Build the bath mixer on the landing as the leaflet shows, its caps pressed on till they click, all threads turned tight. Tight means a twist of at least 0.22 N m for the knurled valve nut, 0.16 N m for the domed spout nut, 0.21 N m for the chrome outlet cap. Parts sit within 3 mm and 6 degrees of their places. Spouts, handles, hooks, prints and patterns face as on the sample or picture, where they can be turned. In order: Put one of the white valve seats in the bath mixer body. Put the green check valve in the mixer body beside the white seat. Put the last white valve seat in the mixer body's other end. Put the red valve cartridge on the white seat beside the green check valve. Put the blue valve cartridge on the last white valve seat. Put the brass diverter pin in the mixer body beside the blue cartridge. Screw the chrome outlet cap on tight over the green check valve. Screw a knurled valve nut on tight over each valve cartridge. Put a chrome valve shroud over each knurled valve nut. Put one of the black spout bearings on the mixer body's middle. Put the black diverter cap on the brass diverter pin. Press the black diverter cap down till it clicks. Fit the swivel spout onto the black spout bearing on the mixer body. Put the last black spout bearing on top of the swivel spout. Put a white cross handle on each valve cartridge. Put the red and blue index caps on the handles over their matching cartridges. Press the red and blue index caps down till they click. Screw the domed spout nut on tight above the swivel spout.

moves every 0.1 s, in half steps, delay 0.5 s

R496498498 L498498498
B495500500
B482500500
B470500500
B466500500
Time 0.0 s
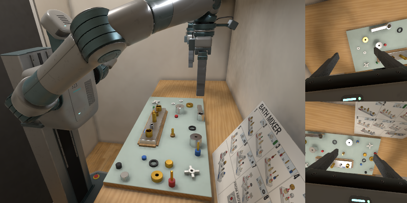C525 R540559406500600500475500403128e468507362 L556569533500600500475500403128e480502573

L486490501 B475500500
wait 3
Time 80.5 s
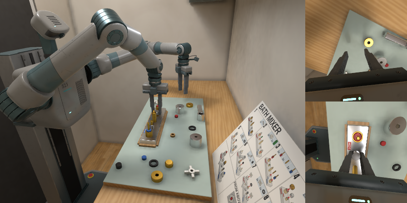C525 R500622477500600500596500472029e462505417 L543612528500600500535500406060e483549588

R498498498500456500500
R498498498500412500500
R498498498500376500500
R498498498500358500500
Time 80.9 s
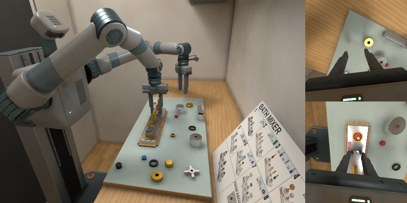C525 R500622477501600500596499472039e462505418 L543612528500600500535500406060e483549588

R498498498500352498500
R498498498500348498500
R498498498500348498500
R498498498498348498500
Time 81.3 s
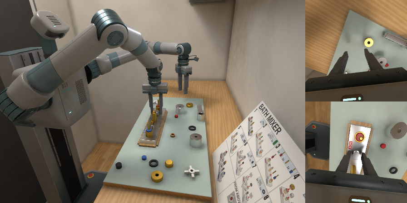C525 R500621477501600500598499482039e463507416 L543612528500600500535500406060e483549588

R498498498498348500500
R498498498498348500500
R498498498500348500500e522552478
R498498498500348500500
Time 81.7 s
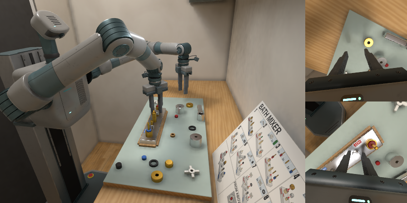C525 R499622477500600500580499561039e468514408 L543612528500600500535500406060e483549588

R498498500500348500500
R498500498500348500500
R500500498500348500500
R498498498500346500500e513542487
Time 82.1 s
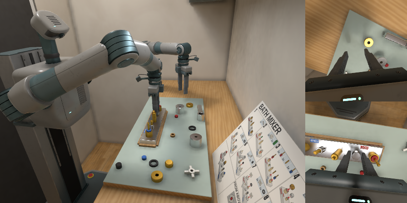C525 R499621477500600500512500599039e472522403 L543612528500600500535500406060e483549588

R498498498500346500500
R498498500500346498500
R496498500500348500500
R498498498500348500500
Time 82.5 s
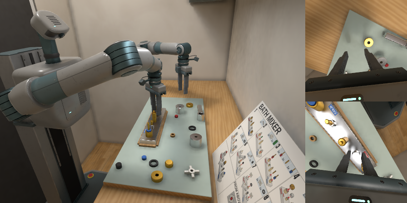C525 R499621477500600500437500577039e475529400 L543612528500600500535500406060e483549588

R498498498500348500500e508532495
R498498498500348500500
R498498498500348498500
R498498498500354498500
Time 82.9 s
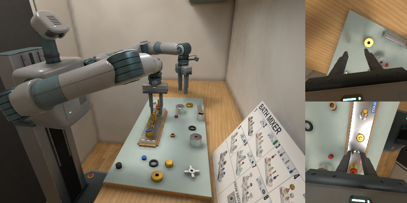C525 R500622477500600500400500508039e476535397 L543612528500600500535500406060e483549588

R498498498500392498500
R498500498498434500500
hold
hold
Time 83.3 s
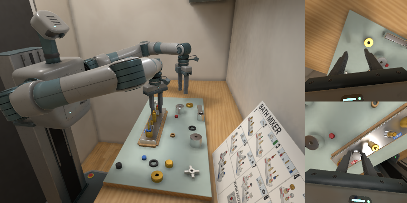C525 R500621477500600500425500434039e478540396 L543612528500600500535500406060e483549588

hold
R498498498500500500482
hold
hold
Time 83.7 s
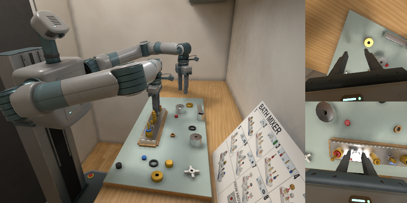C525 R500622477501600500479501402039e478543395 L543612528500600500535500406060e483549588

hold
R498498498502508500500
R498498498502544500500
R498498498502588500500
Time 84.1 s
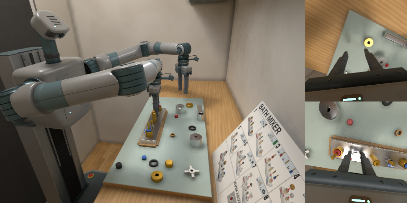C525 R500622477500600500484500401029e478543395 L543612528500600500535500406060e483549588

R498498498502622500500e497480506
R498498500502640500500
R498498500502646500500
R498498500502650498500
R498498500502652498500
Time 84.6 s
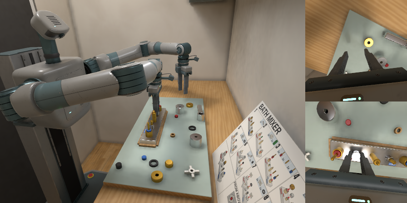C525 R500622477500600500474500403029e478543395 L543612528500600500535500406060e483549588

R498498498502652498500e493468511
R498498498502652498500
R498498498502650498500
R498498498500650498500
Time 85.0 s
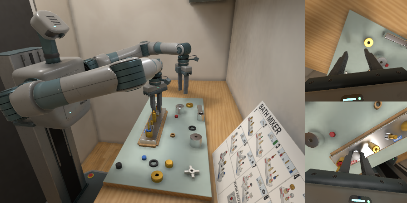C525 R500622477500600500417500444029e478540396 L543612528500600500535500406060e483549588

R498498498500650500500e488462519
R498498498500652500500
R498498498500652500500
R498498498500652500500
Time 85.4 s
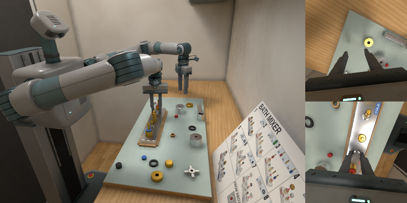C525 R500622477500600500402500521029e476535397 L543612528500600500535500406060e483549588

R498498498500650500500
R498498498500650500500
R498498498500650500500
R498496498500652500500
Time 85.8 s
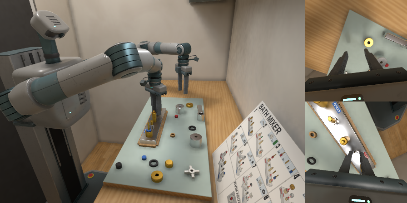C525 R499622477500600500446500584029e475529399 L543612528500600500535500406060e483549588

R498496498500652500500e476452539
R498496498500652500500
R498496498500652498500
R498496498500650498500
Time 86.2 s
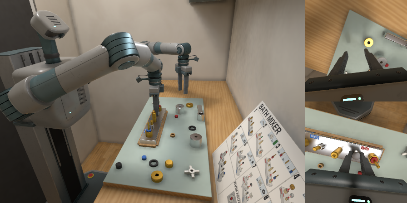C525 R499622477500600500522500598029e472522403 L543612528500600500535500406060e483549588

R498496498500644498500
R498496498500606498500
R498496498500564498500
hold
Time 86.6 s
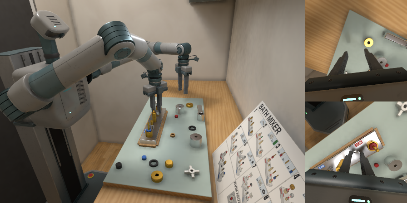C525 R499622477500600500585500552029e469515408 L543612528500600500535500406060e483549588

hold
hold
hold
R498496498500500498510
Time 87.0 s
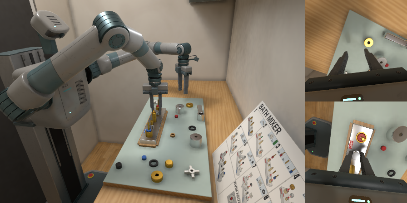C525 R500622477500600500600500490029e464508415 L543612528500600500535500406060e483549588

hold
hold
R498498498500500500500
R498500498500492500500
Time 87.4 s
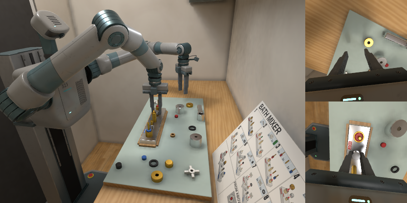C525 R500622477500600500598500478029e463506416 L543612528500600500535500406060e483549588

R498500498500456500500
R498498498500412500500
R498498498500376500500
R498498498500358500500
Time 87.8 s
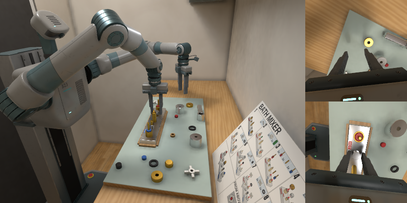C525 R499622477501600500598499478039e463506416 L543612528500600500535500406060e483549588

R498498498500350500500
R498498498500348498500
R498498500500346498500
R498498498500346498500
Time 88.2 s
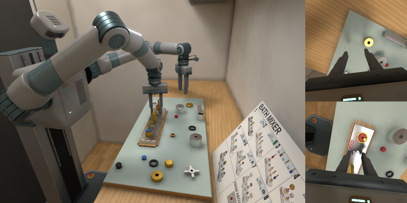C525 R499622477500600500600500503039e464508414 L543612529500600500535500406060e483549588

R498498498500346500500
R498498498498348500500
R498498498500348500500
R498498500500348498500
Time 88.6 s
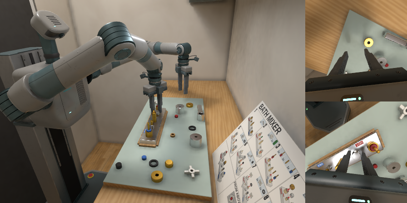C525 R499622477500600500568500573039e469515407 L543612528500600500535500406060e483549588

R498498498500346500500e515542484
R498498498500346498500
R498498498500346500500
R498500498500346500500
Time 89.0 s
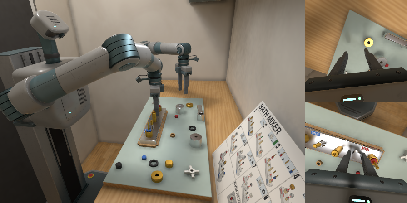C525 R499622477500600500495500600039e473523402 L543612528500600500535500406060e483549588

R498500500500346500500
R498498498500348498500
R498498498500348498500
R498498498498346498500
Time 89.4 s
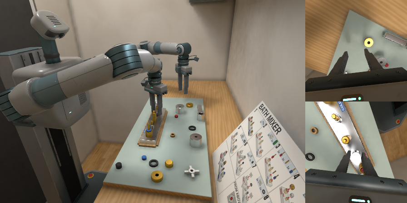C525 R500622477501600500424500565039e475530399 L543612528500600500535500406060e483549588

R498498498498346500500e506528499
R498498500498346500500
R498498498498346500500
R496498500500354500500
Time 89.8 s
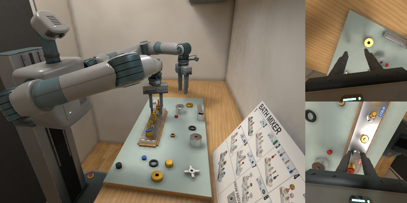C525 R500622477500600501401500490039e477536397 L543612528500600500535500406060e483549588

R498498498500392500500
R498500498500436500500
hold
hold
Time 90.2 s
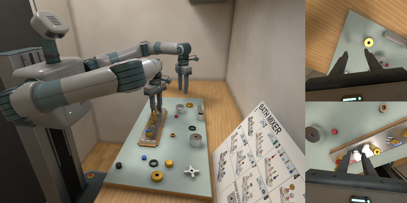C525 R500622477500600500439500421039e478541396 L543612528500600500535500406060e483549588

hold
R498498498500498500482
hold
hold
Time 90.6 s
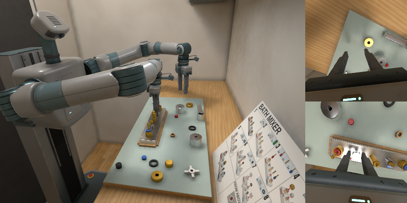C525 R500622477500600500489500401039e478544395 L543612528500600500535500406060e483549588

hold
R498498498500508500500
R498498498500546500500
R498498498502590500500
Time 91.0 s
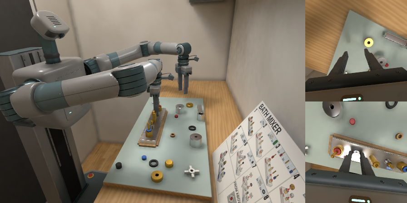C525 R500622477500600500492500400029e478544395 L543612528500600500535500406060e483549588

R498498498502626500500
R498498498502642500500e494472505
R498498498502650500500
R498498500502652500500
R498498500502654500500
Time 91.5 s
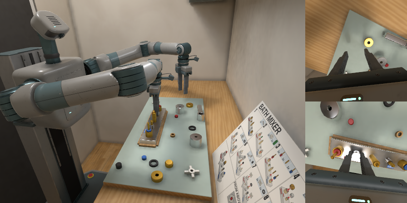C525 R500622477500600500482500402029e478544395 L543612528500600500535500406060e483549588

R498498500500654498500
R498498500500654498500
R498498498500654498500
R498498498502654500500
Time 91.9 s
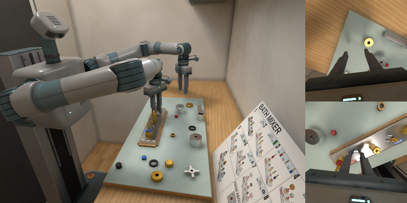C525 R500622477500600500421500439029e478540396 L543612528500600500535500406060e483549588

R498498498502654500500e489462515
R498498498500654500500
R498498498500654500500
R498498498500654500500
